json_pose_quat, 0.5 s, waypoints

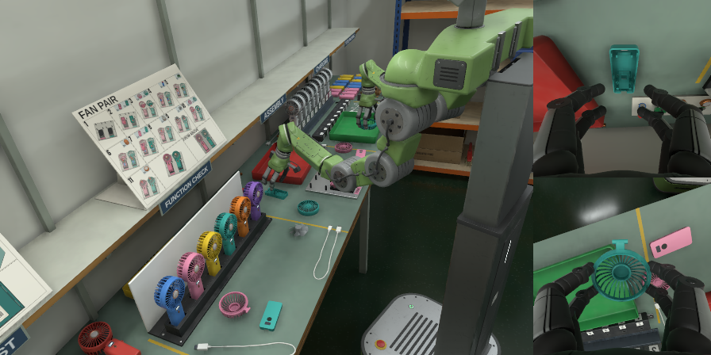R 597 -448 119, 1 0 -100, -8 100 0, 70, tips 19 -44 146, 18 42 146, -18 40 146, -18 -42 146. L 664 140 65, 38 6 -92, -17 98 0, 54, tips 18 38 146, 18 -32 146, -18 -32 146, -18 32 146. Base. Camera -353 1073 913, 64 -57 -51, -70 -70 -10
{"right": {"position": [0.597, -0.448, 0.119], "rotation": [0.003, -0.040, 0.999, 0.000], "gripper": 0.070, "thumb": [0.019, -0.044, 0.146], "index": [0.018, 0.042, 0.146], "middle": [-0.018, 0.040, 0.146], "ring": [-0.018, -0.042, 0.146]}, "left": {"position": [0.664, 0.140, 0.065], "rotation": [0.197, -0.086, 0.977, 0.015], "gripper": 0.054, "thumb": [0.018, 0.038, 0.146], "index": [0.018, -0.032, 0.146], "middle": [-0.018, -0.032, 0.146], "ring": [-0.018, 0.032, 0.146]}, "base": [0.000, 0.000, 0.000]}

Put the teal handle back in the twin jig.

{"right": {"position": [0.596, -0.449, 0.119], "rotation": [-0.002, -0.042, 0.999, -0.002], "gripper": 0.056, "thumb": [0.018, -0.015, 0.140], "index": [0.019, -0.005, 0.131], "middle": [-0.017, -0.004, 0.130], "ring": [-0.017, 0.006, 0.130]}, "left": {"position": [0.670, 0.143, 0.055], "rotation": [0.207, -0.102, 0.973, 0.017], "gripper": 0.058, "thumb": [0.018, 0.037, 0.147], "index": [0.018, -0.037, 0.147], "middle": [-0.018, -0.037, 0.147], "ring": [-0.018, 0.037, 0.147]}}
